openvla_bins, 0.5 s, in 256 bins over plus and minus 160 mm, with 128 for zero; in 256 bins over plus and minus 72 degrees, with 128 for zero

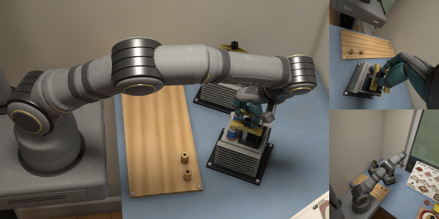R 187 23 1158, 9 70 71, -70 -46 54, 13, tips 13 21 104, 13 57 106, 5 36 62. Base. Camera 1071, 0 -64 -77

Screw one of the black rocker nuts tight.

128 128 128 128 128 128 17 128 132 128 128 123 128 128 128 128 128 128 128
